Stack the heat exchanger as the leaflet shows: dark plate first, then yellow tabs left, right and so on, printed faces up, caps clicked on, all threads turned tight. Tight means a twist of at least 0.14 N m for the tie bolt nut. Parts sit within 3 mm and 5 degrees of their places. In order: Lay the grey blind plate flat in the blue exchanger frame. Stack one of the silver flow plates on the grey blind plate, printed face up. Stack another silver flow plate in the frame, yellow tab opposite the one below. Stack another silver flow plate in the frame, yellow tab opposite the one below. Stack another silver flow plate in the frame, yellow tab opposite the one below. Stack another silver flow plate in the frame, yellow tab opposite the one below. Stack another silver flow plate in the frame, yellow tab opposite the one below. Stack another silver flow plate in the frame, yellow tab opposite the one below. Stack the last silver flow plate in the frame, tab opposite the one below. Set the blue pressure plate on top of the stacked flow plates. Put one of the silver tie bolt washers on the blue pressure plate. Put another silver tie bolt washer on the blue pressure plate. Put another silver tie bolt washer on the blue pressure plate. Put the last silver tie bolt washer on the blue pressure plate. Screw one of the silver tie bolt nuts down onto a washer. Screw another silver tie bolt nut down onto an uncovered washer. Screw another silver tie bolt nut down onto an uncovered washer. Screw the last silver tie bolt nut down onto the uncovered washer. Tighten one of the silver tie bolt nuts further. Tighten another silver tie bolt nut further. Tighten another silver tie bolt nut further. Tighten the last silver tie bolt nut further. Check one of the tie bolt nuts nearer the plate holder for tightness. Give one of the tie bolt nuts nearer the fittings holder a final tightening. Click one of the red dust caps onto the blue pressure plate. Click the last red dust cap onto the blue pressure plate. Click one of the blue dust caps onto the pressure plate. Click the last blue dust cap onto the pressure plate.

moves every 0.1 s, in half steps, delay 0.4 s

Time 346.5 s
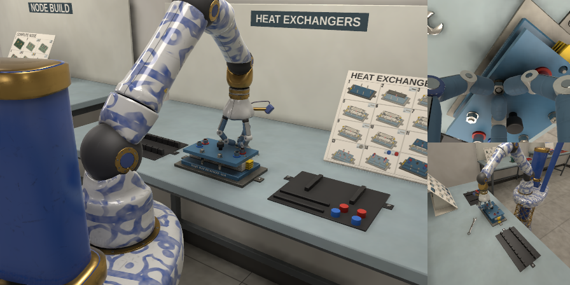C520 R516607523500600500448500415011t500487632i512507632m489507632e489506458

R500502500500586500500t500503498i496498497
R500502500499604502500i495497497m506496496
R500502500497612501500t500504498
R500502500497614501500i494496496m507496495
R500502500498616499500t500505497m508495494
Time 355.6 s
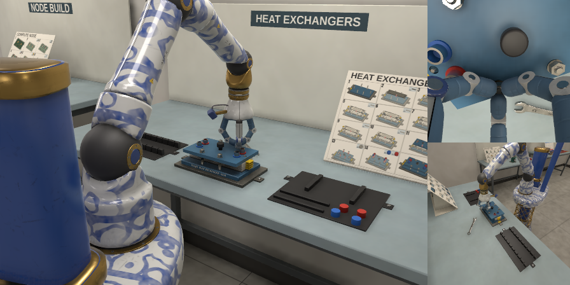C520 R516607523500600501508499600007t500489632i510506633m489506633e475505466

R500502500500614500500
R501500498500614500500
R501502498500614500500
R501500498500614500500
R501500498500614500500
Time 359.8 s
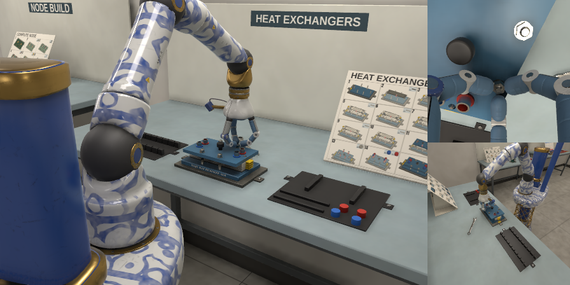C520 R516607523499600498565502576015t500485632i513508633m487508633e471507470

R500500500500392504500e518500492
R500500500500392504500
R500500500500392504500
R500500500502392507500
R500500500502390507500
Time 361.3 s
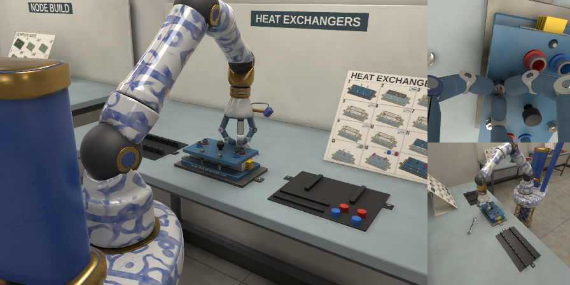C520 R516607523498600493421494440015t500485632i513508633m487508633e490509461

R500500500502488501500
R500500500
hold
hold
R500500500500502500500t500505500i496497500m504498500
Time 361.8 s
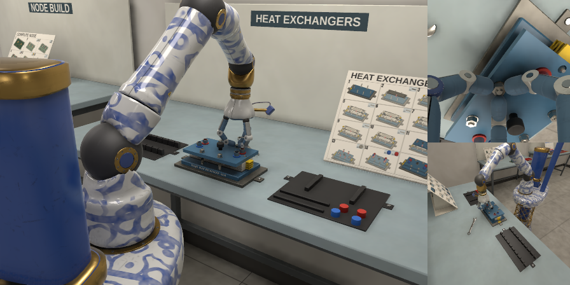C520 R516608523498600493448493415015t500485632i513508633m487508633e493510460

R500500500500504500500
R500500500498510499500t500505500i496497500m504497500
R500500500498516499500t500502499i497498498m503498498
R500500500499534497500t500506495i490495492m510494492
R500500500500558496500t500511491i484491486m516491486
R500500500498586495500t500513490i482490484m517490484
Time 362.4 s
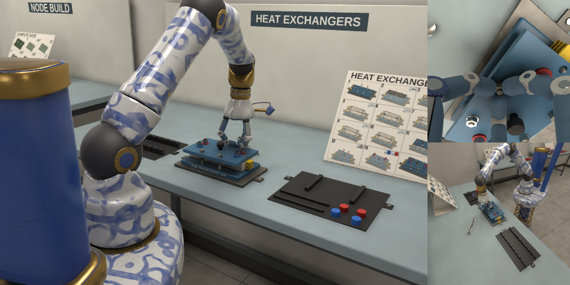C520 R516608523497600493446493416009t500488633i511506633m489507633e493510460

R500500500496608494500i483490485
R498500499497618492500
R498500499497618492500
R500500500497618492500
R500500500496618494500e468498520
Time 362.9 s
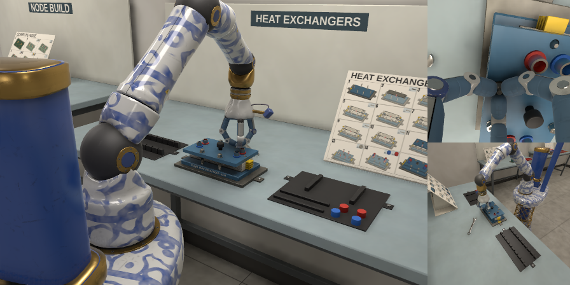C520 R516608523497600493411494455007t500489632i510506632m489506632e490509461

R500500500496620494500
R499500502495620491500
R500500500495620491500
R500502500497618492500
R500502500497608492500
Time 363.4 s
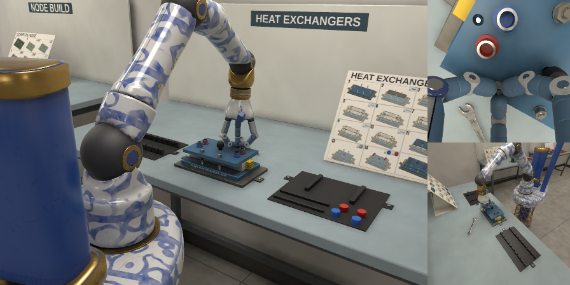C520 R516608523497600494420501560007t500489633i510506632m489506632e483508465

R500502500496596494500
R500502500498582495500
R500502500498572495500
R500502500498568495500
R500502500498566495500
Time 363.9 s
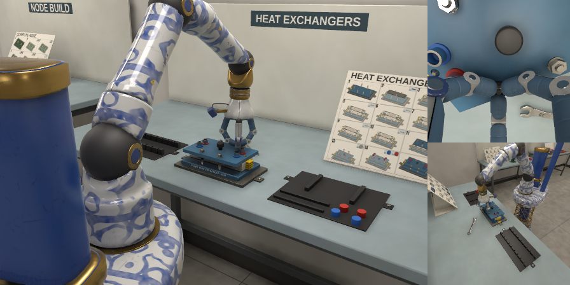C520 R516608523498600494513506599007t500489633i510506632m489506632e476508469

R500502500500564496500
R500502500499564497500
R500502500497566497500
R500502500498566495500
R500502500498566495500
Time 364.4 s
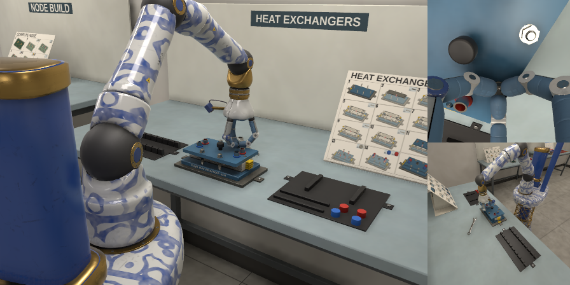C520 R516608523498600494571506570007t500489633i510506632m489506632e471509472

R500502500498566495500
R500502500498566495500
R500502500498562495500
R500502500499546497500
R500502500499532497500
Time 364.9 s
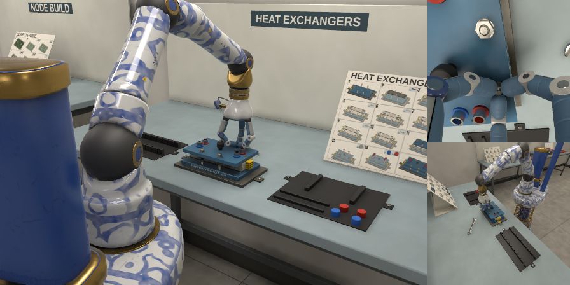C520 R516608523498600494599503517007t500489633i511506632m489506632e468510474

R500500500498524499500
R500500500498522499500t500513489i483491486m517490485
R500500500500494500500
hold
hold
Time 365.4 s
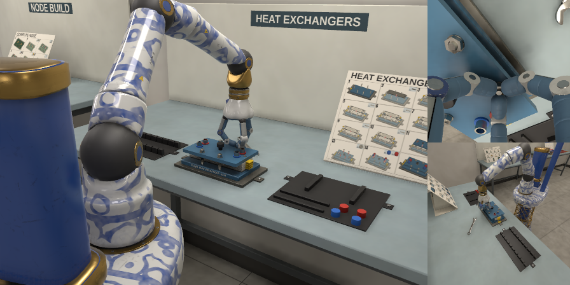C520 R516608523498600493596500473008t500489632i511506632m490506632e465511476

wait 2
R500498500t500509494i488494492m512493491
R500496500t500502498i497498498m503498498
R500492500500492500500t500499500i501500500m499500500
R500486500502480501500t500498500i501501500m499501500
R500480500501466503500t500497500i502501500m498501500
R500476500500456504500t500496500i503502500m498501500
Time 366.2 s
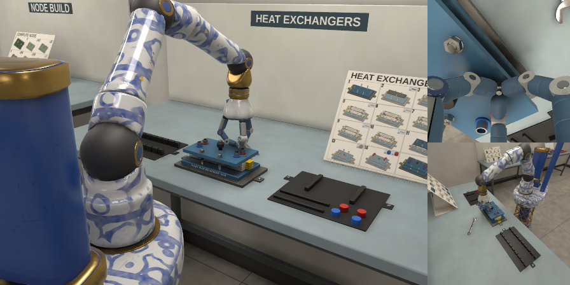C520 R516608523498600493596500473007t500489632i510506632m489506633e464511476

R497476503500442504500i502501500m498501500
R494480504502432505500
R489488506502418505500
R485494511503408508500
R482496512503400508500
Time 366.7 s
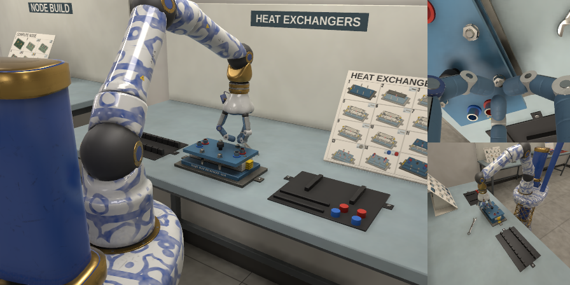C520 R516603524498600494600502501013t500485632i512507632m487507633e466509474

R484496513503396508500
R481496514504394506500
R481498514504394506500
R481500514503396508500
R481502514505394509500
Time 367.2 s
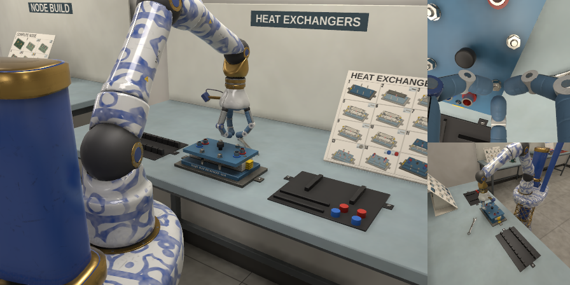C520 R513601526497600494573506568015t500484632i513508632m487508633e469507470

R481504514506394507500
R481502514506396507500
R481502514506402507500
R485506511507408505500e509504499
R491514505505420504500
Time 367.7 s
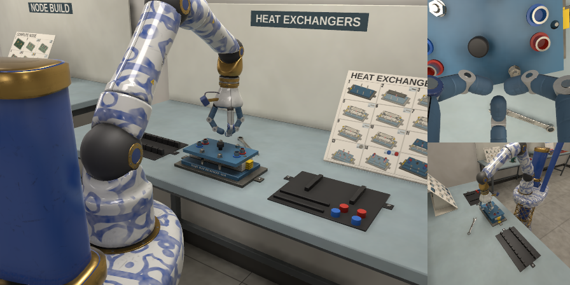C520 R507601530496600495474504596015t500484632i513508632m486508633e474506468

R495520502503432503500
R500522500503444503500
R501518498503456503500
R500516500504470501500
R500514500502482501500
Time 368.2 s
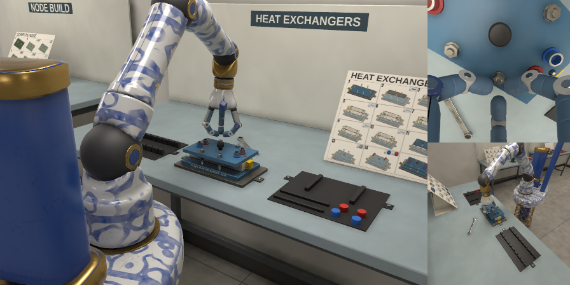C520 R503603533495600495411497545015t500484632i513508632m486508633e477508468

R498508499500490500500
hold
R500500500
hold
Rt500503500i498499500m503499500
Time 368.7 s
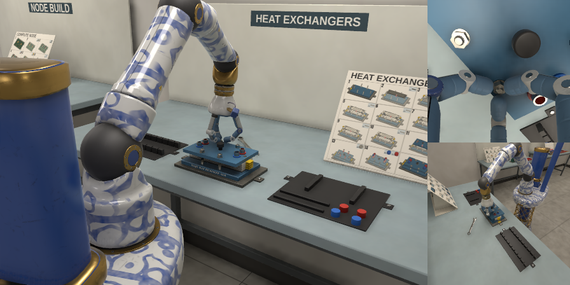C520 R503608533494600496401495515015t500484632i513508632m486508633e481509468

Rt500505500i496498500m505498500
Rt500505500
Rt500504500i501500500m500500499
Rt500502498i496497496m504497496
Ri494497496m506497496
Rt500503498m506496497
Rt500504498i493497497m506497497
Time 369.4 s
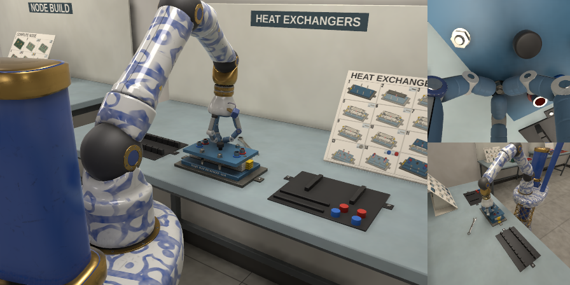C520 R503608533495600496401495514010t500488633i512507633m489507634e481510468

Rt500504497i493497496m507497496
Rt500505496i492496495m508496495
hold
R500502500500508500500t500506496i490496494m509496494
R500502500498548499500
R500502500495592496500t500507495i489495492m511495493
R500502500493614495500
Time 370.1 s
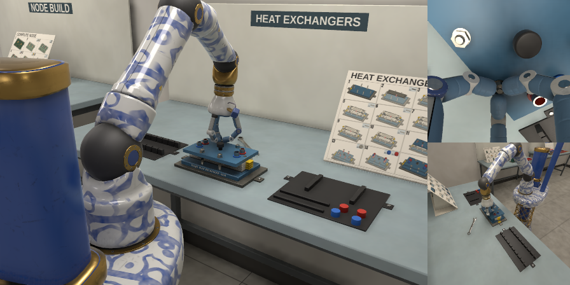C520 R503608533495600496401495514009t500488632i512506633m489506633e481510468

R500502500493618495500t500508494i488494491m512494492
R500502500493618495500
R500502500493612497500t500509493i486493490m513494491
R500502500494584498500
R500502500496552499500t500510492i485493489m515494490
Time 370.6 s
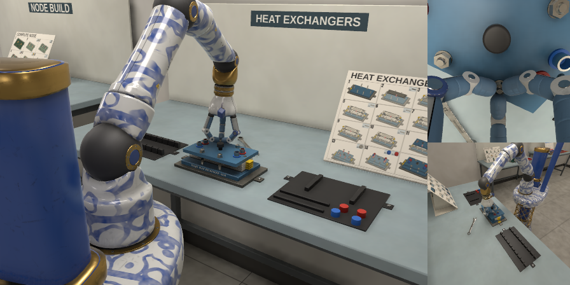C520 R503608533494600496423498564009t500488632i512506633m489506633e477509470

R500502500496536499500
R499502502496534499500t500511492i484492488m516493489
R499502502496534499500
R500502500499534497500t500512490i482492486m517492487
R500502500499534497500
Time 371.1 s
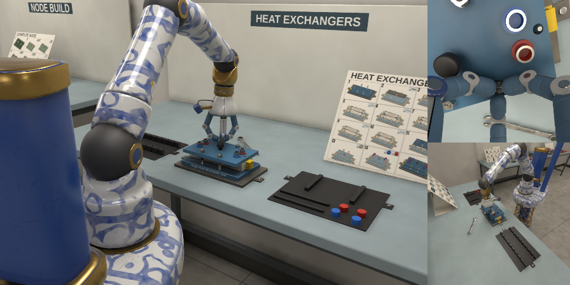C520 R503608533494600496496503600009t500488633i512506633m489506632e472509472

R500502500498534499500t500514489i481491485m518492486
R499502502498534499500
R499502502498532499500i480491484m519491485
R499502502496532499500
R499502502496534499500
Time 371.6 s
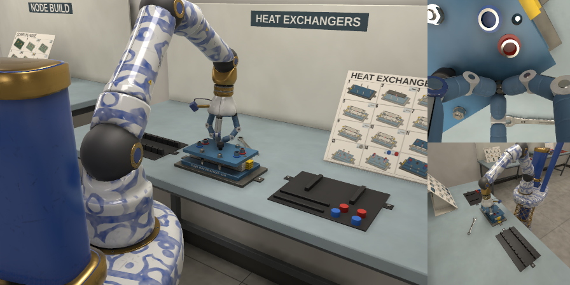C520 R503608533495600496527505596009t500488633i512506633m489506633e470509473

R500502500498534499500
R500502500498532499500
R499502502498526499500
R499502502498518499500
R499502502500512500500
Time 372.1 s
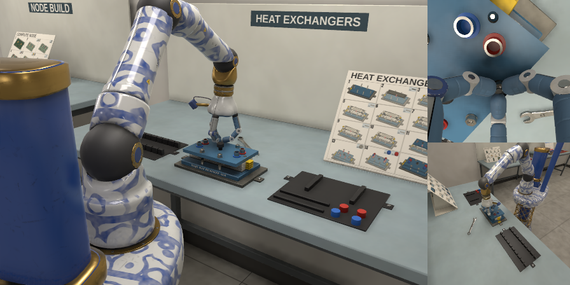C520 R503608533495600496554507584009t500488633i512506633m489506633e468510474

R499502502500510500500
R499502502498512499500t500514488i479493484
R499504502498514499500
R499504502499520497500
R501502503499528497500
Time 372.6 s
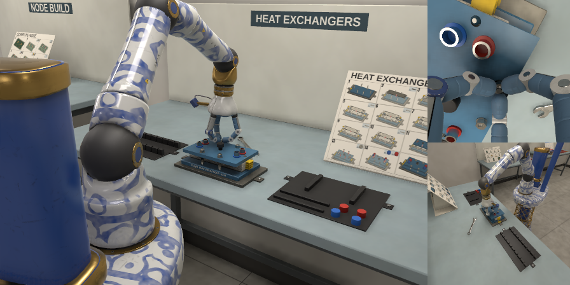C520 R503608533494600496570507571009t500488633i513505633m490507633e467510475

R501502503498532499500i478495484m517488485
R501502503498534499500
R502502501498534499500
R502502501498534499500e486504507
R500504500498532499500
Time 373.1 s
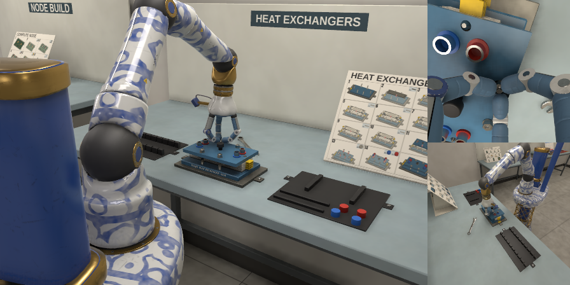C520 R503608533495600496581507558009t500488633i513504633m490508633e466510475

R500504500499532497500i479496485m515486486
R500504500499534497500
R500504500496534499500
R500502500496534499500
R500502500498532499500m514485486
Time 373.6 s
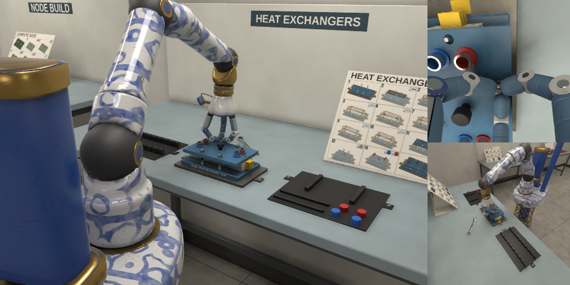C520 R503608533494600496595507531008t500489632i511505632m492509632e463511477

R500504500500524500500
R500504500498518499500
R500502500498514499500
R500504500500512500500i479496485m514484485
R500504500500512500500
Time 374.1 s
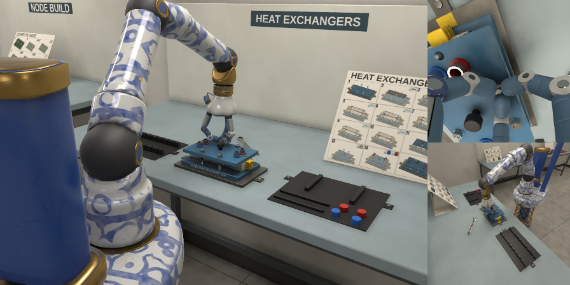C520 R503608533495600496600506502008t500489632i511505632m492509633e461512478

R500502500498512499500
R500502500498512499500m513483485
R500504500500512500500
R500504500500512500500
R500504500498512499500
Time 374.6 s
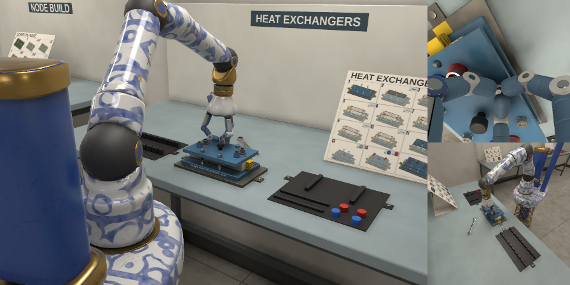C520 R503608533494600496599505490008t500489632i511505632m491509633e461512478

R500504500498512499500
R500504500500512500500
R500504500500512500500i479497485m513483485
R500504500498512499500
R500504500498512499500
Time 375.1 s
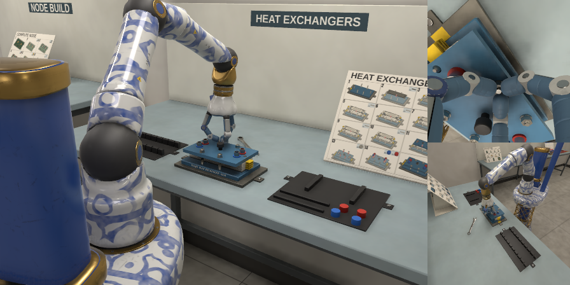C520 R503608533495600496598504480008t500489632i511505632m491508633e460512478

R500504500500512500500
R500504500500512500500t501514488i481495486
R500504500498514499500
R500504500498522499500
R500504500498528499500
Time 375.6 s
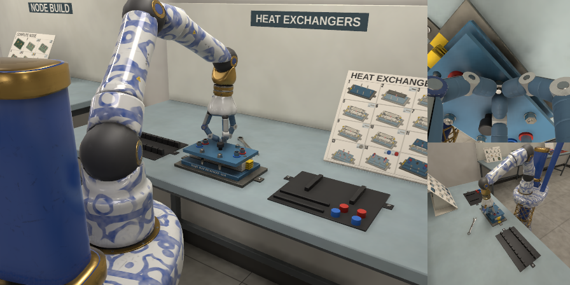C520 R503608533495600496595504470007t500489632i509507632m490507633e459513479

R500504500498524499500
R500504500500518500500
R500504500500514500500i482494486m514483485
R500500500500496500500
hold
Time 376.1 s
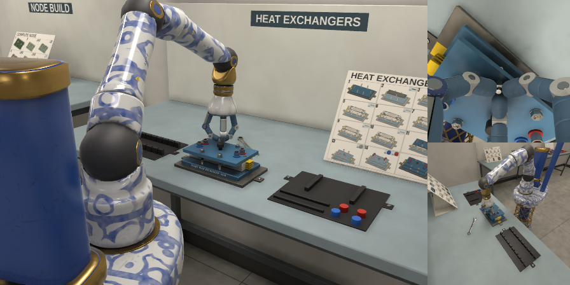C520 R503608533494600496589503455007t500489632i509507632m490507633e458513479

R500500500500496500500
hold
Ri483493487
R500500500500502500500
R500500500500508500500
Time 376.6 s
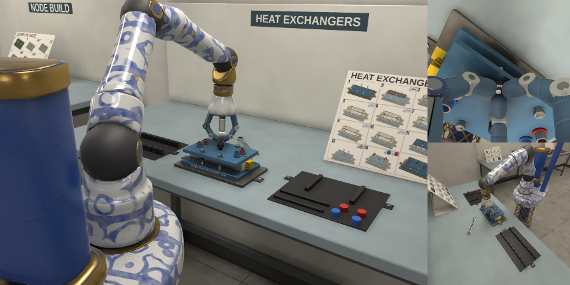C520 R503608533495600496587503451007t500488632i509508632m490506633e458513479

R500500500500512500500
R500500500498514499500
R500500500498516499500
R500500500500516500500i483492487m515486485
R500500500500498500500
hold
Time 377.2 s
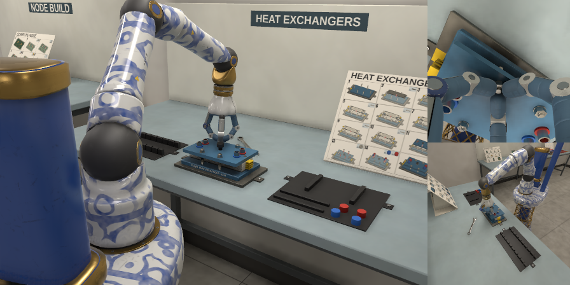C520 R503608533495600496585502447007t500488632i509508632m490505633e458513479

hold
hold
Ri484491487
Rt500513489i486492489m514489487
R500498500t500506496i494496496m506495495
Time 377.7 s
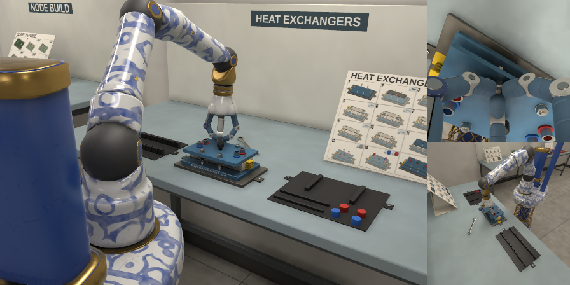C520 R503608533495600495583502444007t500488632i509508632m489505633e457514480

R500496500t500499500i500500501m500500501
R500494500500492500500i501501500m499501500
R500492500502482501500t500498500i502501500m498501500
R500488500502468501500t500497500i503502499m497502499
R501486498502456501500t500497500i503501500
R500482500504440501500i502500500m498502500
R501480498506426502500i502499500m500501500
R500484489506412502500m500501500
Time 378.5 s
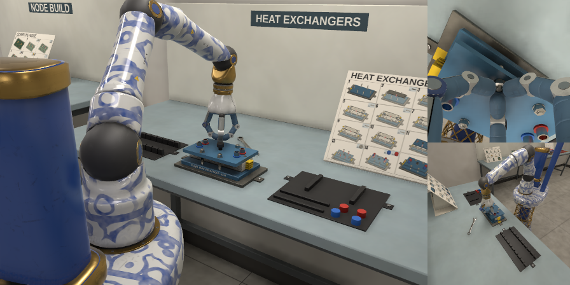C520 R503606533495600495587502451010t500487633i510508633m488505633e458513479

R498492478504402500500
R500494472504394500500
R499496470504390500500
R499496470504390500500
R498496471503388499500
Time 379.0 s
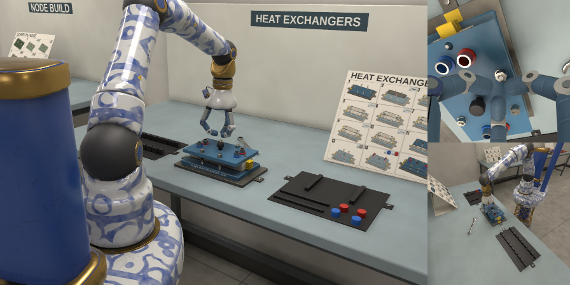C520 R503602532496600496600504507015t500485632i513508632m486507633e461509475

R500496472503388499500
R501496470503388499500
R499498470501390498500
R499500470501390498500
R499500470501390498500
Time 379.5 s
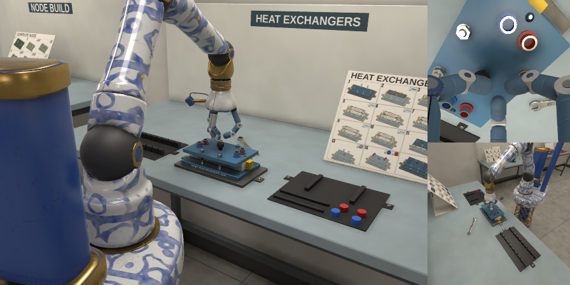C520 R503601524500600499547501588015t500485632i513508632m486507633e465501465

R500500468501390498500
R499502470500390496500e503486471
R499502470500388496500e502488473
R497502469500388496500
R500502468498390495500
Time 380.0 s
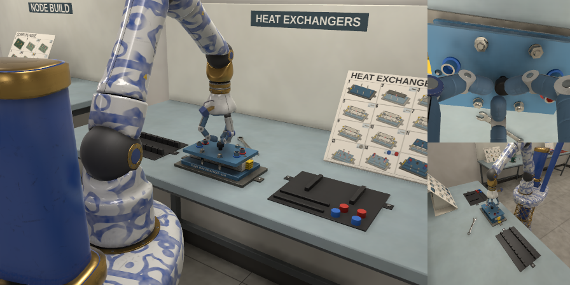C520 R503601515502600501440500580015t500485632i513508632m486508633e469496455

R500506472498392495500
R500510478498396495500
R499514487498406495500
R500516496498418495500
R501518498500432496500
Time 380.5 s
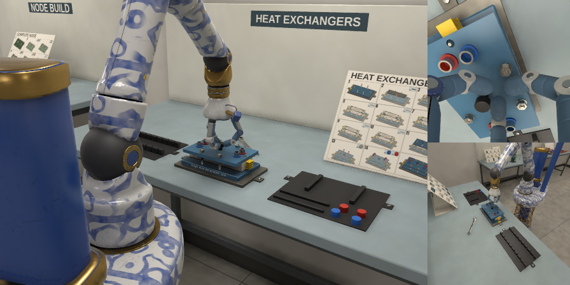C520 R503602507504600503401504490015t500485632i513508632m486508633e470493447

R500516500499446497500
R500514500499462497500
R500512500499474497500
R500508500500486500500
hold
